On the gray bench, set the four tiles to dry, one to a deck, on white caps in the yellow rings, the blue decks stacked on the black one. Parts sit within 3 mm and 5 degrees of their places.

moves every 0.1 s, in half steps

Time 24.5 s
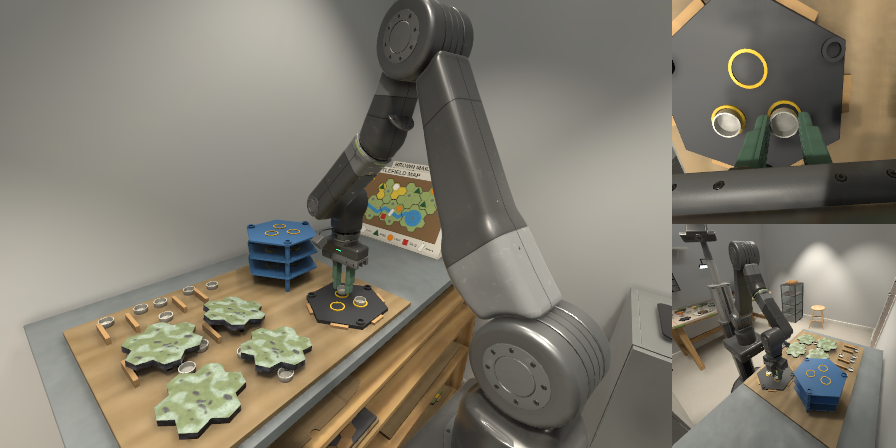C519 R510606428500600500424500565028e530475374

hold
R500498500
hold
R499500498
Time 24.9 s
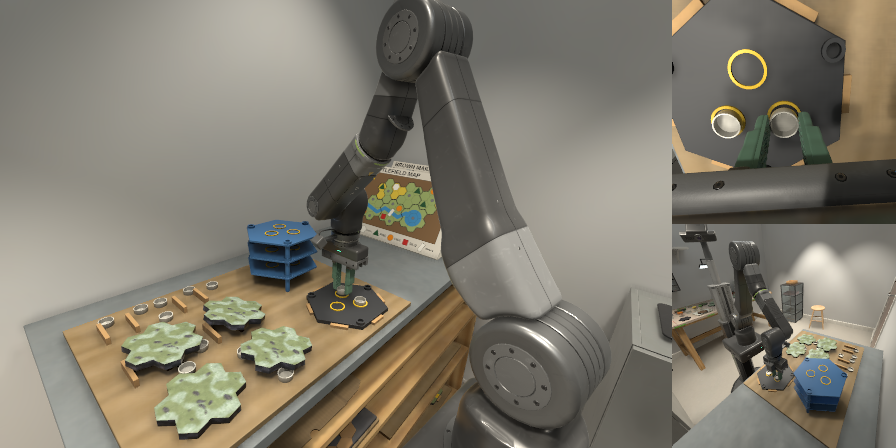C519 R509606428500600500424500565028e530475374

R499502498
R499506498
R501508497500500500512
hold
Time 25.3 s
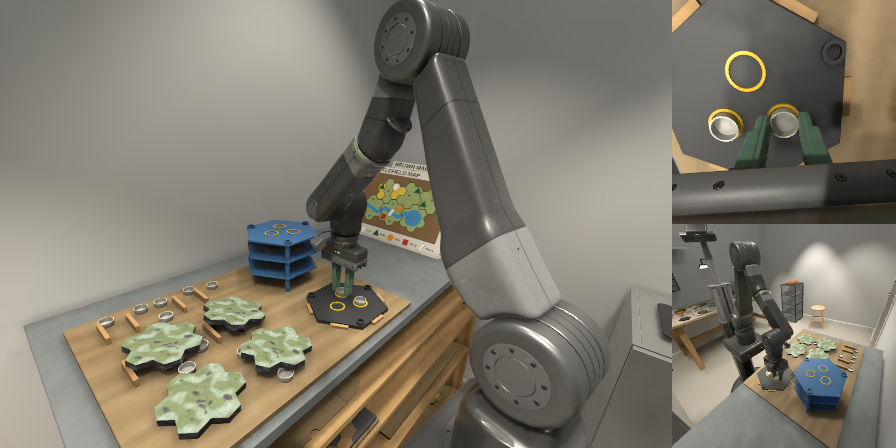C519 R509607428500600500424500565028e530476375

R502500499
hold
hold
hold
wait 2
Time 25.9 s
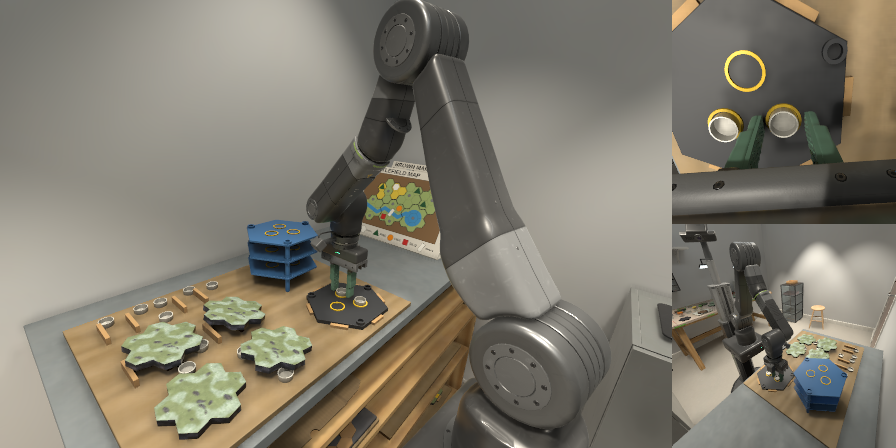C519 R509607428500600500424500565040e530476375

R501476497
R496452495
R472434485
R445428475
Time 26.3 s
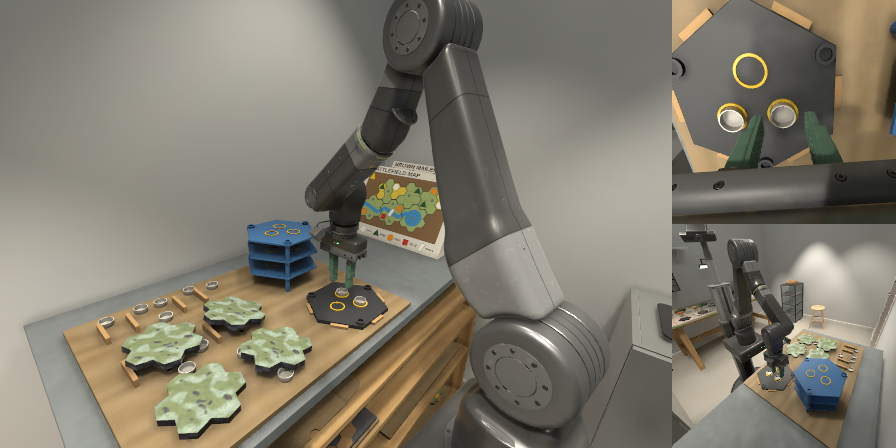C519 R507599427500600500424500565040e532472370

R418446464
R405474457
R398496455
R396504456
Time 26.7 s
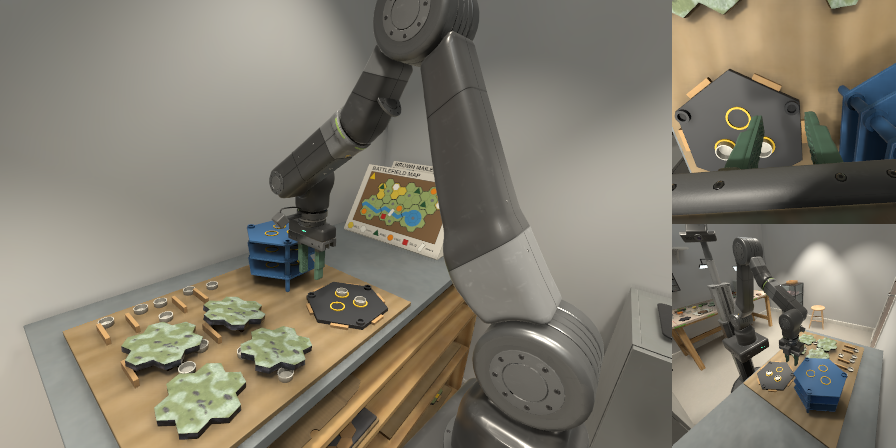C519 R487592419501600500424500565040e527472362

R395508459
R394508463
R393508470
R393508475
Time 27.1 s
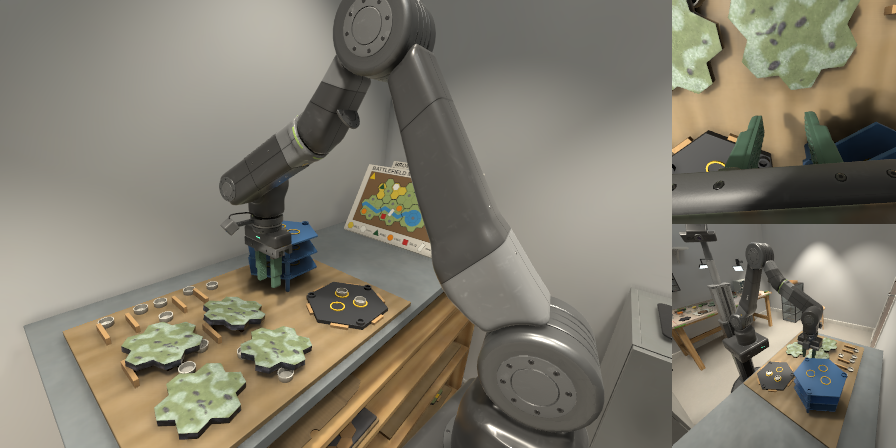C519 R466593412501600500424501565040e514477360

R390508480
R391508486
R389508493
R389508498
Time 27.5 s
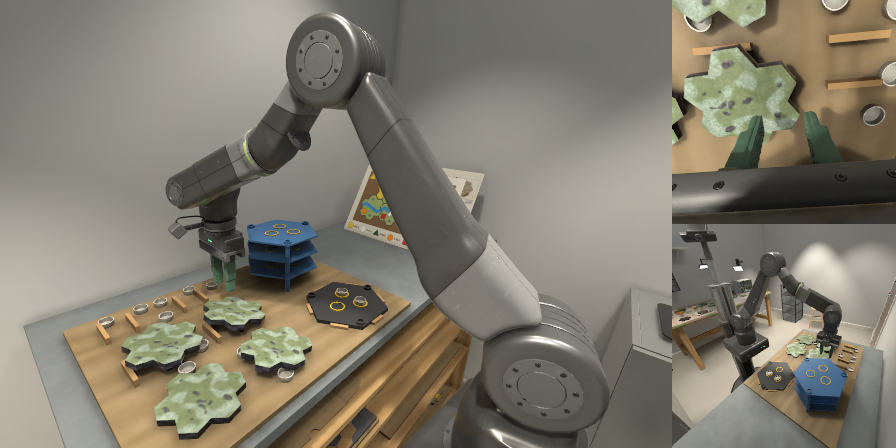C519 R438596409501600500424501565040e500487360

R389508502
R389508504
R390510506
R396514505
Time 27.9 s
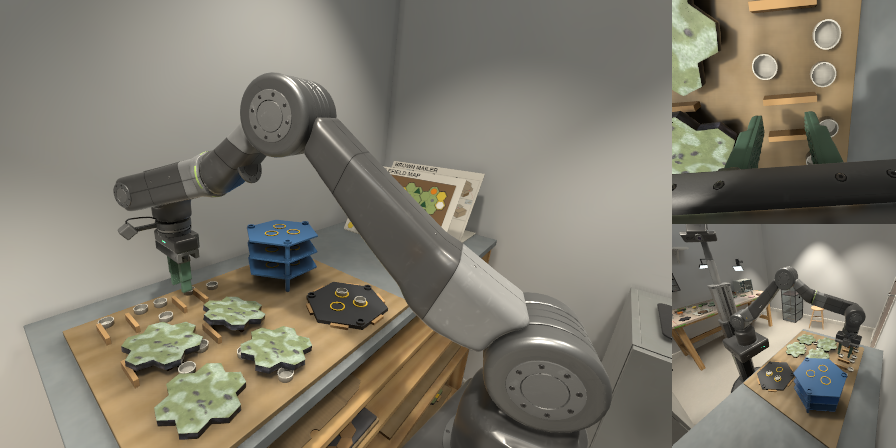C519 R414598410501600500424501565040e484504362

R426522504
R458524502
R484514502
hold
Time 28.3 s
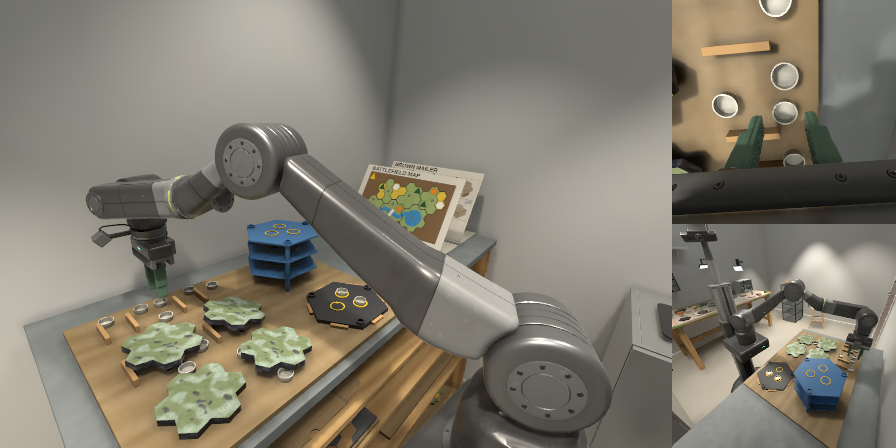C519 R402603410501600500424501565040e477516363

hold
hold
hold
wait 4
R505514502
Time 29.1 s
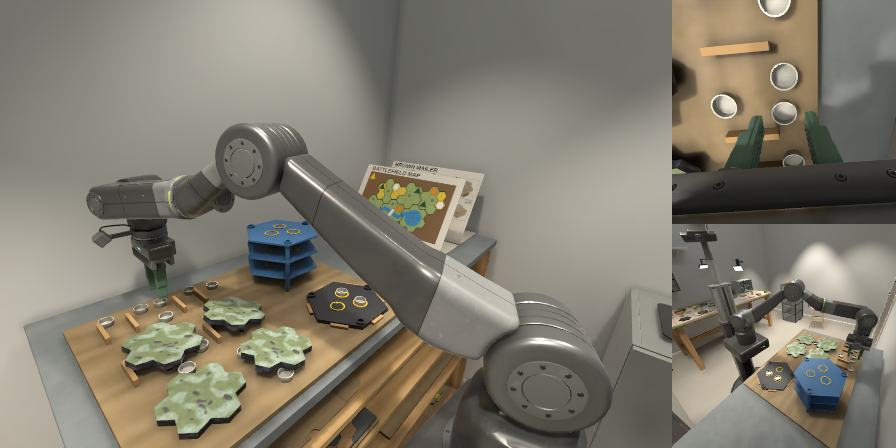C519 R402603410500600500424500565040e477516363

R505532502
R503534501
R502524499
R502512499501500502500
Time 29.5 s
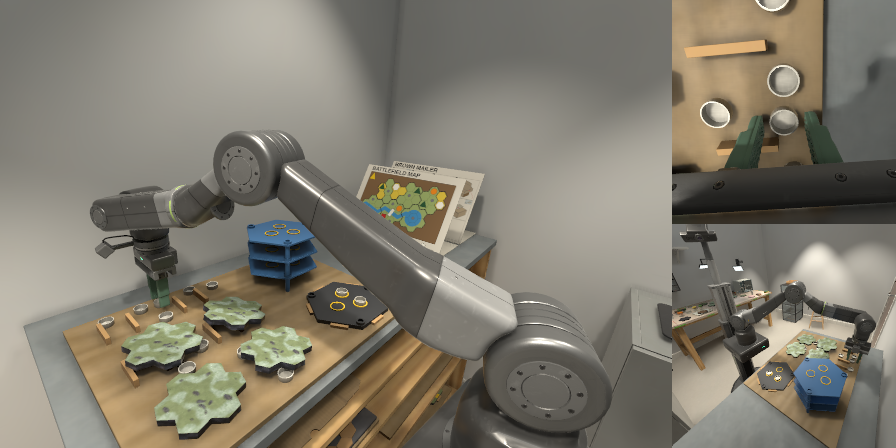C519 R402609411500600500424501565040e476519364

hold
hold
R503496501500500500485
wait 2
R504498498
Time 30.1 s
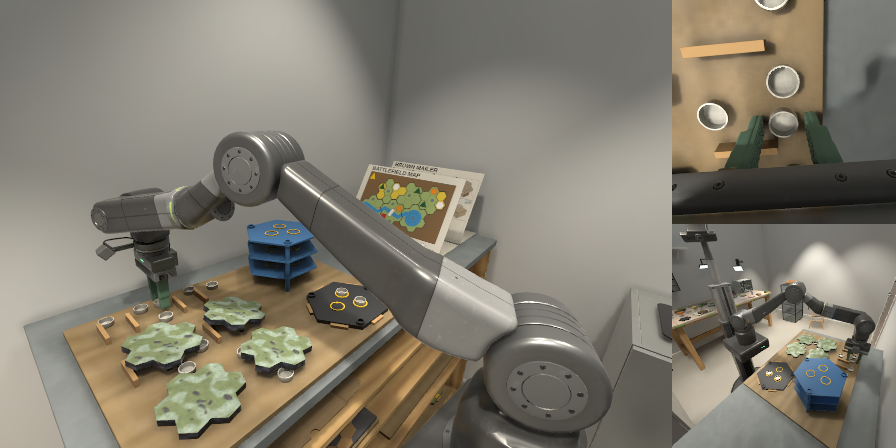C519 R402610411500600500424500565040e476519364

hold
hold
hold
hold
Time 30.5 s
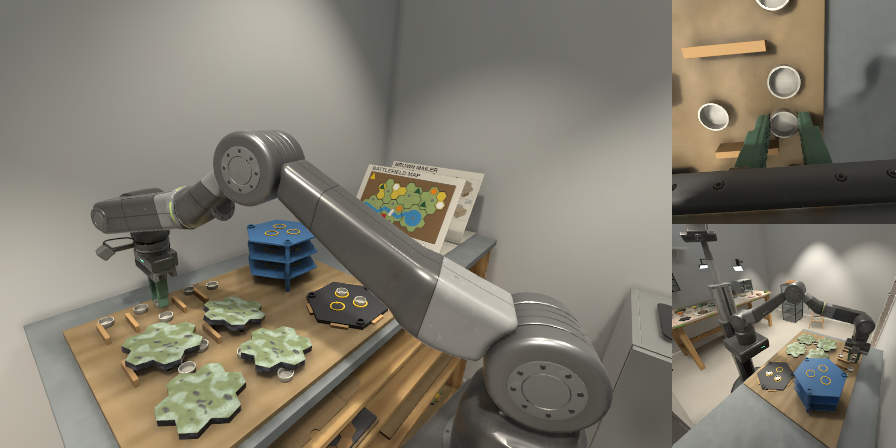C519 R402610411500600500424500565028e476519364

hold
hold
R503478501500500500497
R504456500
R517428500
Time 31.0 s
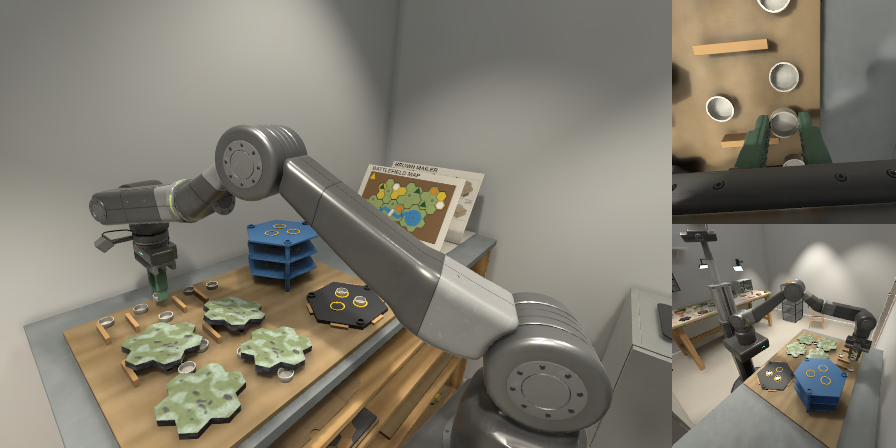C519 R403604411500600500424500565028e477517364

R535414501
R564420502
R588444503
R601472504
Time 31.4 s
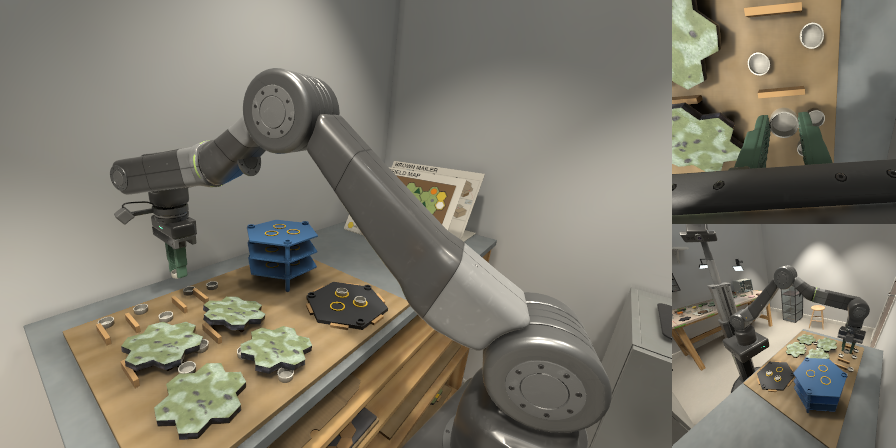C519 R417589411499600500424499565028e487500362

R607494504
R609504503
R609506503
R608508506
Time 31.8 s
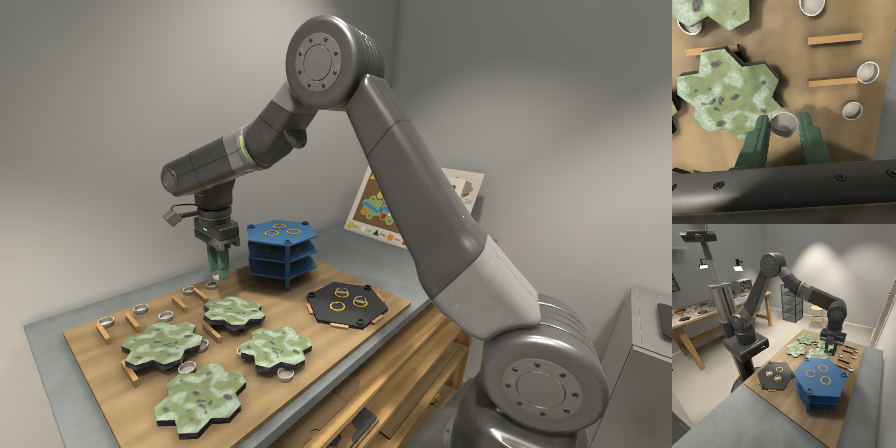C519 R441591412500600500424500565028e501486361

R608508506
R609508503
R609508503
R607508504
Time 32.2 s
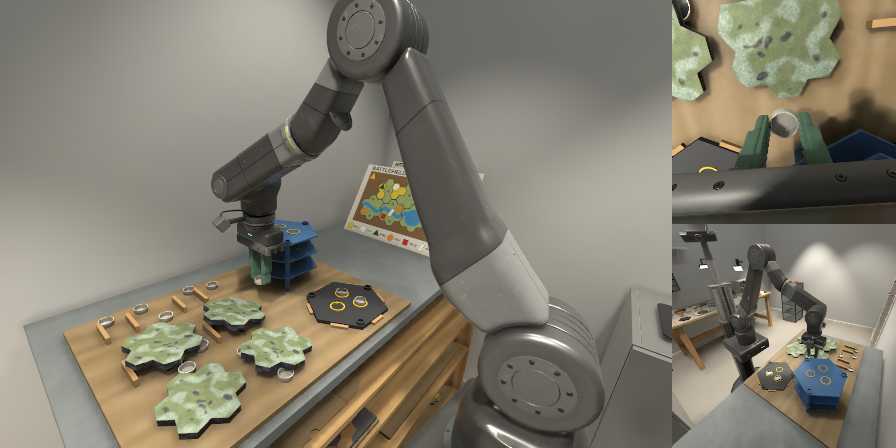C519 R464593413500600500424500565028e514477361

R607510504
R609510503
R609508503
R607510504
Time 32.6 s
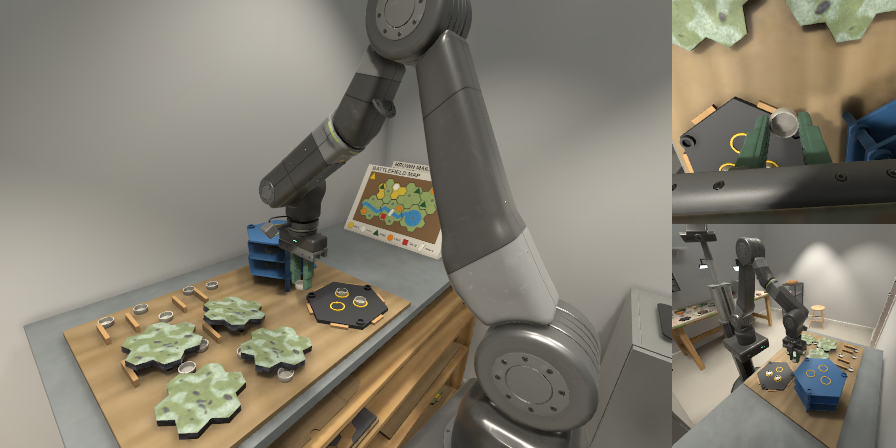C519 R488595413499600500424500565028e525471360

R605514503
R594530503
R576542501
R544542502
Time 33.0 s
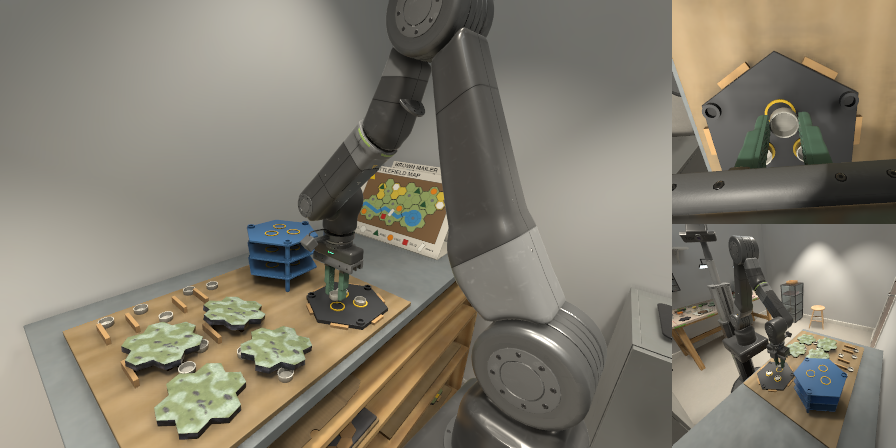C519 R506602414500600500424500565028e532470363

R515532500
R502518499
hold
hold
hold
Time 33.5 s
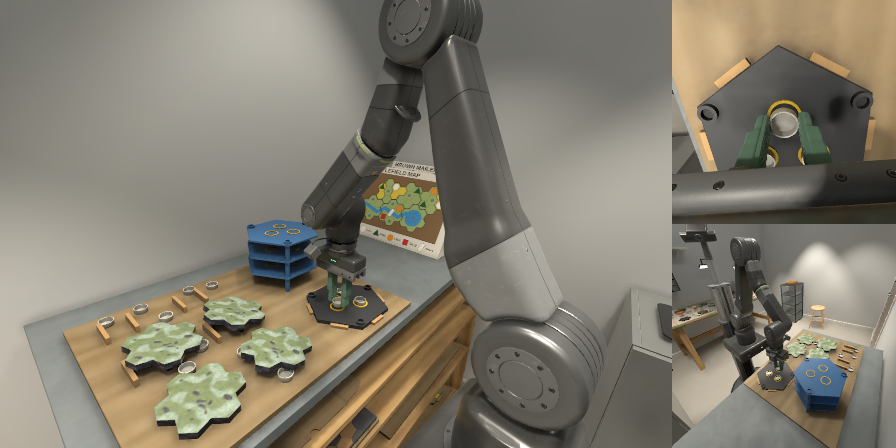C519 R507606414500600500424500565028e530472366

hold
hold
R498500496
hold
hold
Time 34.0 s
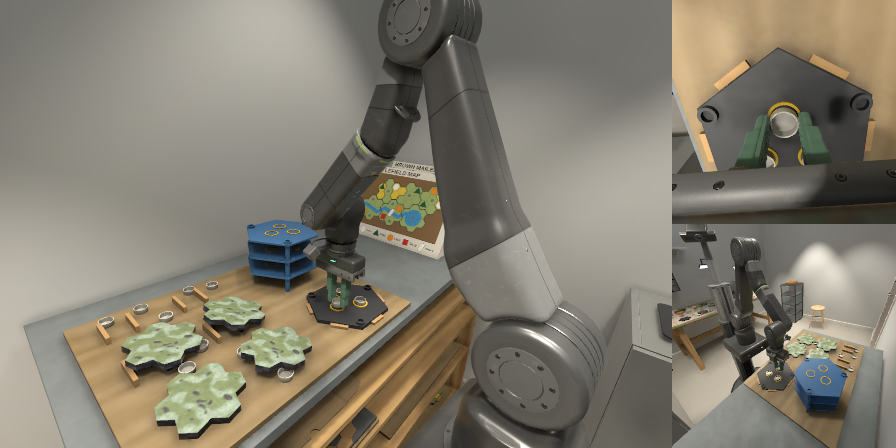C519 R507606414500600500424500565028e530472366

hold
R502500499
R502502499
R500506500
R499508498500500500512
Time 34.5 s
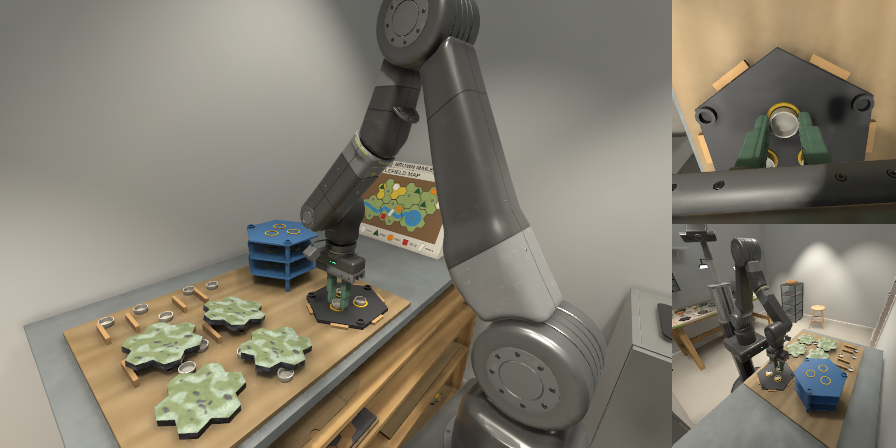C519 R507607414500600500424500565028e529472366

R501504497
hold
hold
hold
hold
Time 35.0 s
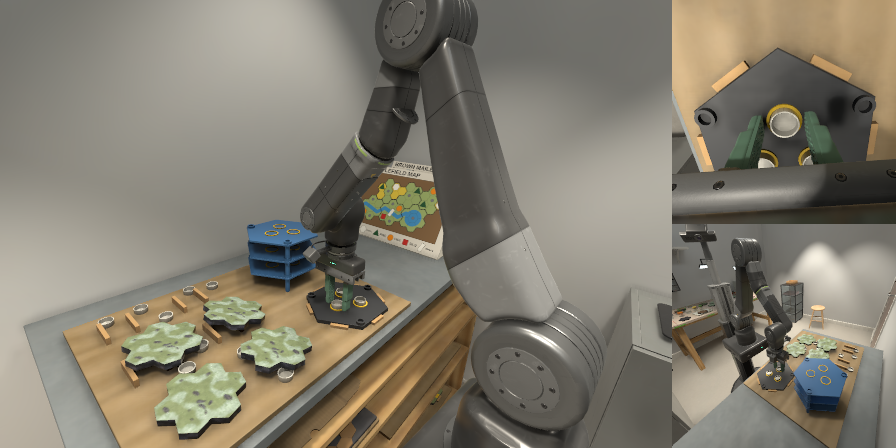C519 R507607414500600500424500565040e529472367

R497482497501500502540
R489468494501500502540
R461466477500502500540
R428474462498504501523
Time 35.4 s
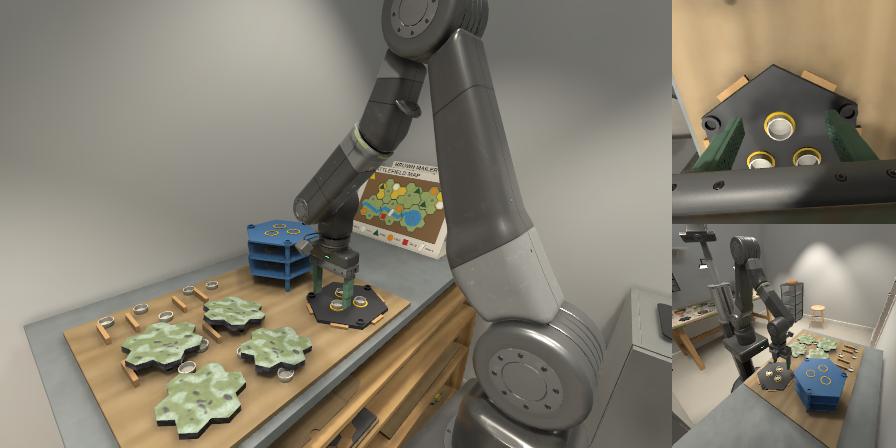C519 R500602411500600500425500566080e530470363

R410482454498506501500
R408488453498506501500
R408490453497506503500
R409490453497508503500
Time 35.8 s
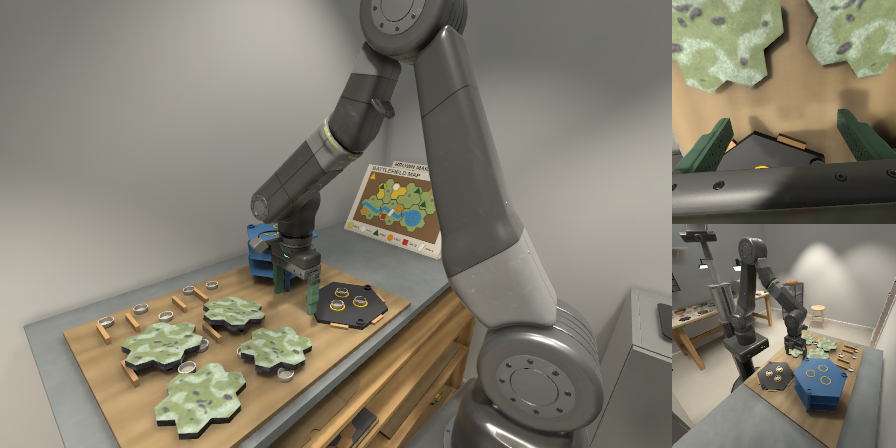C519 R480599401498600498428500569103e523471357

R409490453496508502500
R408490453497506503500
R410490454497506503500
R410490454497506503500
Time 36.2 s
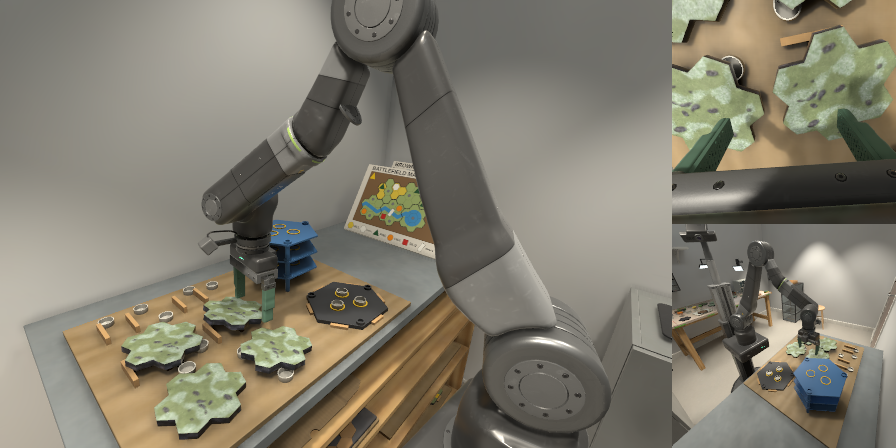C519 R459597391497600497432501573103e515474352

R409490453497508503500
R409490453496508502500
R410492454496506502500
R416498459499504503500
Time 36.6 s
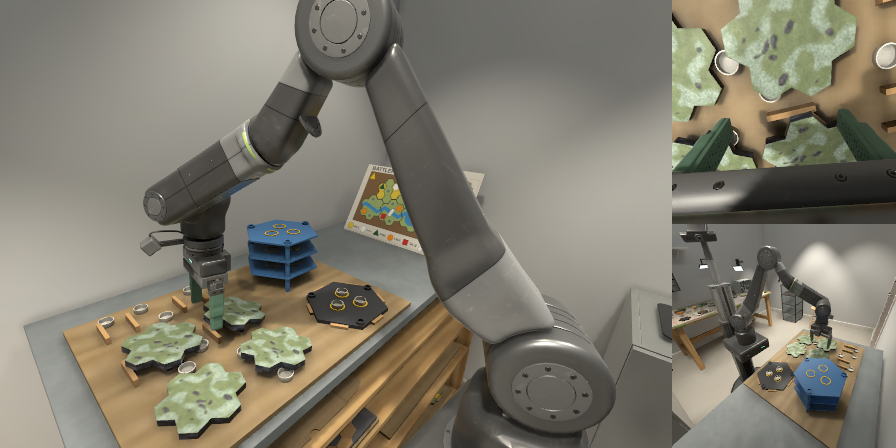C519 R441596382496600495435502576103e505479348

R442510470
R469518482
R489512494
hold
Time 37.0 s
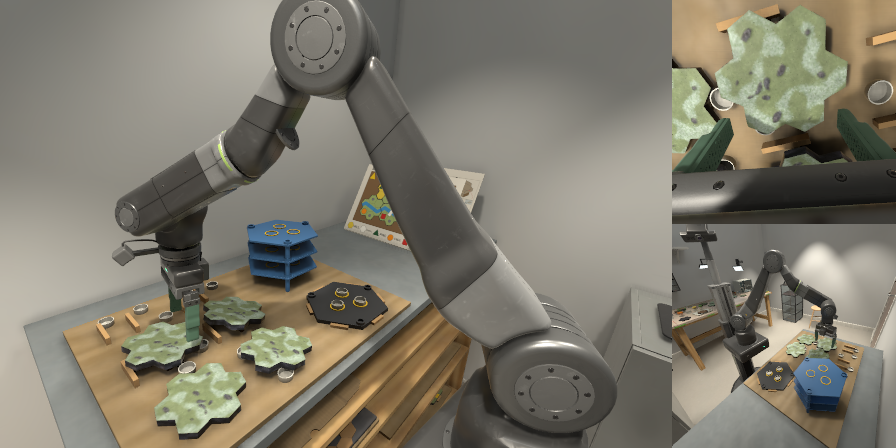C519 R432599378496600495436501577103e499483346

hold
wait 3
R505498502
hold
hold
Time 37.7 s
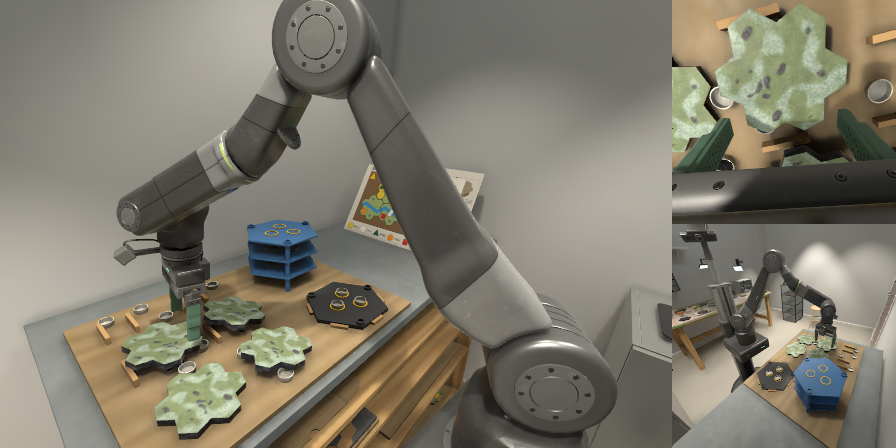C519 R433599378496600495436501577103e500483346

hold
R502510499
R502522499498502501500
R502530499
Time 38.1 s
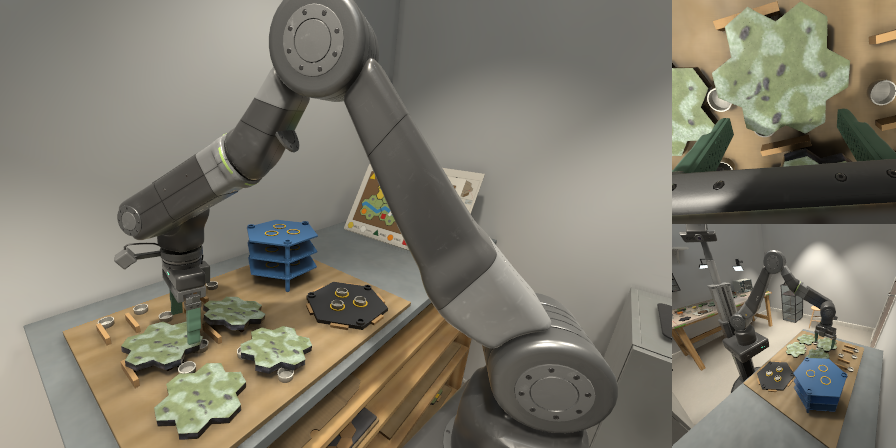C519 R432601378495600494436501577103e498484347

R502532499
R501528497
R501518497
R502506499
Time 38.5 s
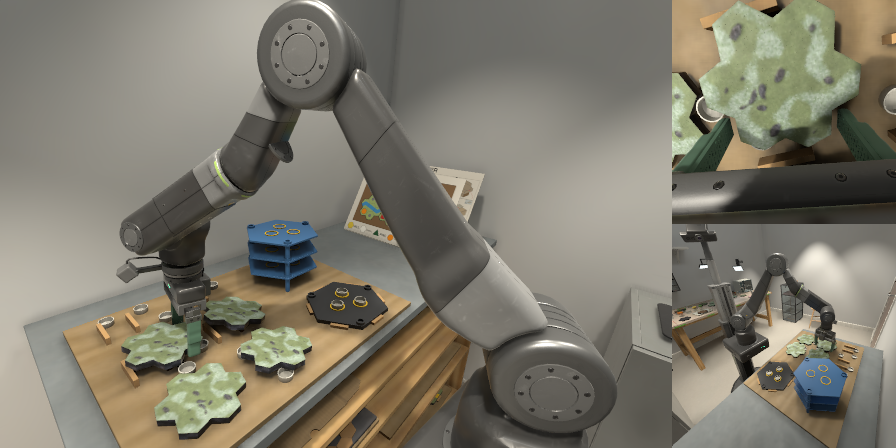C519 R432607378495600494436502577103e495487348

hold
R503498501501500502467
hold
hold
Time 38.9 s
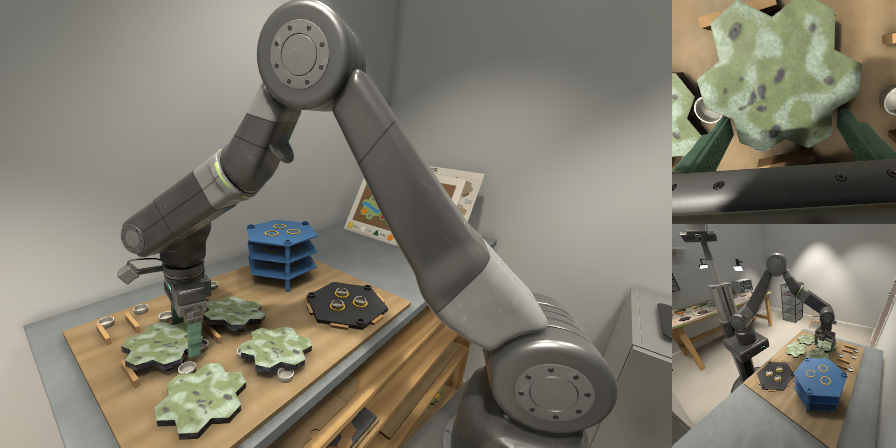C519 R432607378495600494436501577103e496487348

hold
hold
hold
hold
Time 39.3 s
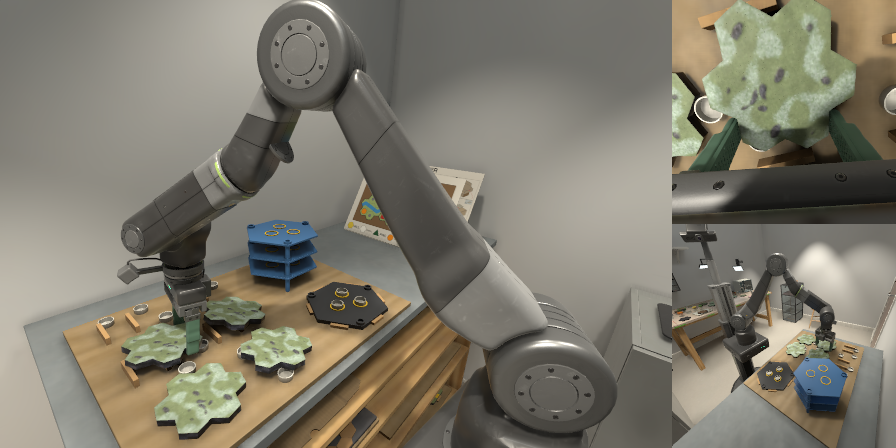C519 R432607378495600494436501577083e496487348

hold
hold
hold
hold
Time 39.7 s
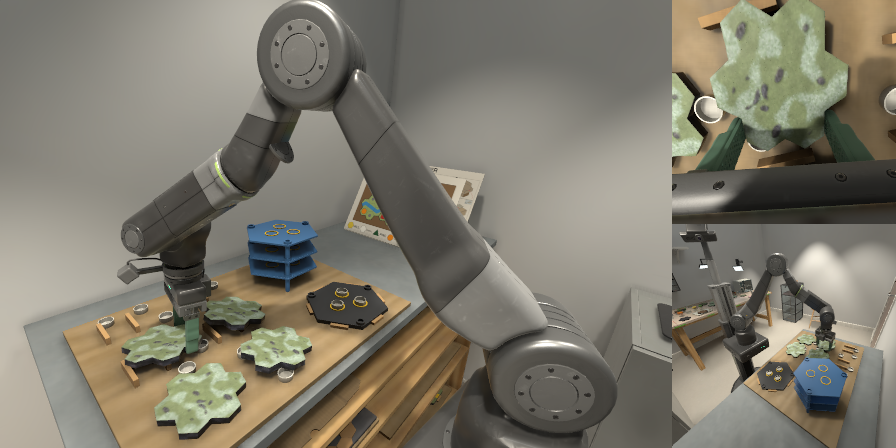C519 R432607378495600494436501577074e496487348

R502486499
R504468500500498500500
R510440503500496500496
R520422511500494500500
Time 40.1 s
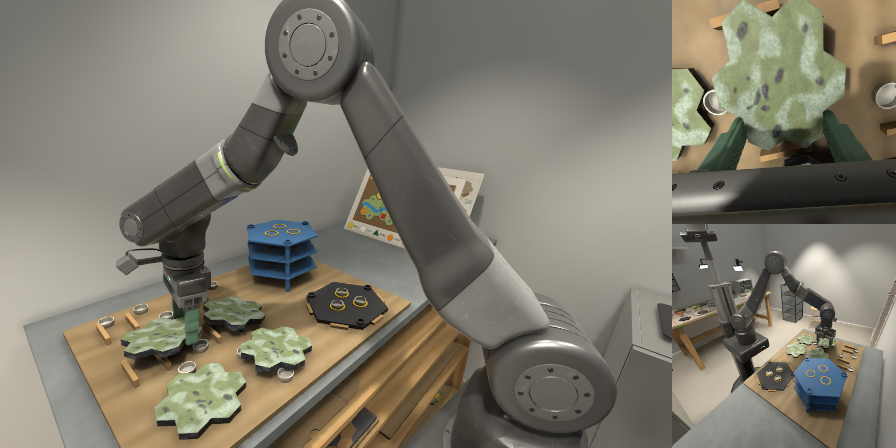C519 R433601378495600494435501576072e499483347

R546432529500488500500
R571456547502482499506
R585484554502478499500
R590500556504476498500
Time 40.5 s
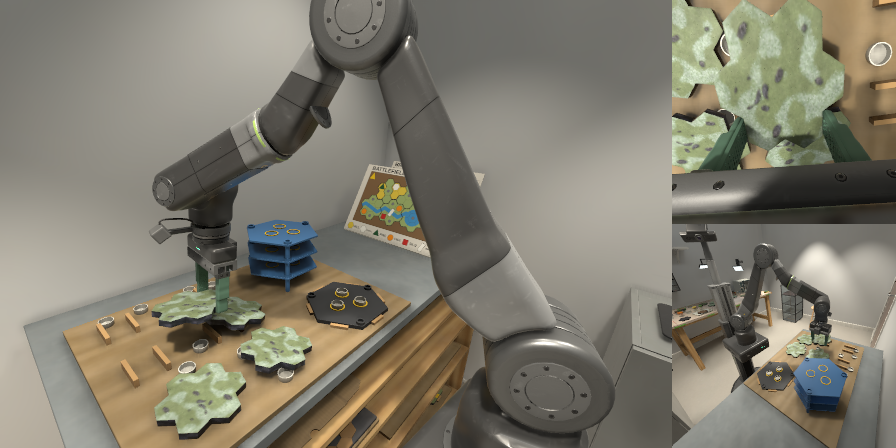C519 R446591387496600495426500568071e510476349

R592508557504476498506
R592508557504478498500
R592508557502478499500
R591506558502478499506
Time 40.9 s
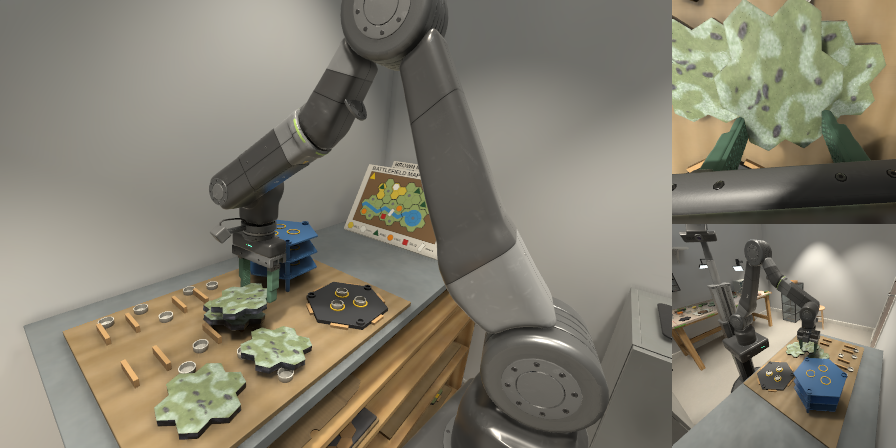C519 R463593398497600496417500555070e519473354

R591508558504478498500
R590508556504478498500
R590506556504478498506
R592506556504476498500
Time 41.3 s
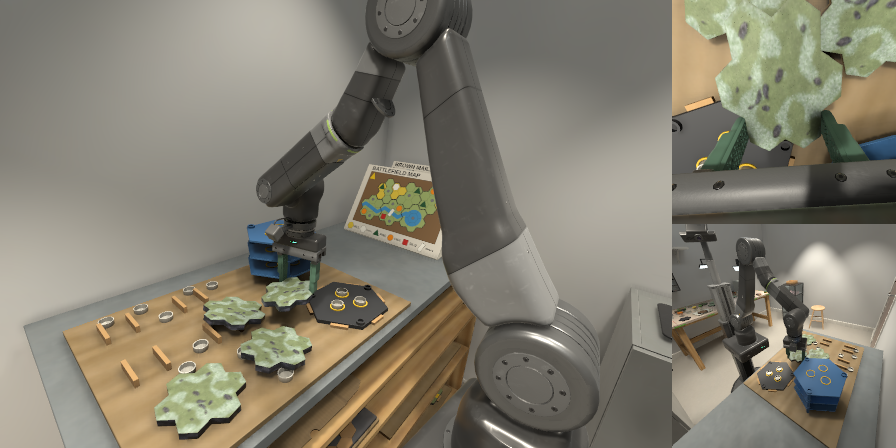C519 R486595412498600497408499538068e526471360

R590508556504476498500
R590508556504478498506
R590512556502482499500
R584514552502486499500
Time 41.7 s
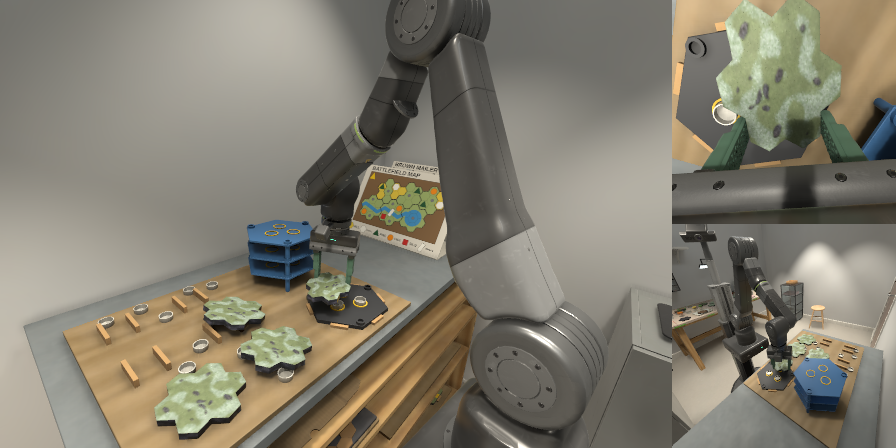C519 R505597424498600499403499523067e533471367

R558520537
R532524520501498497506
R514516507
hold
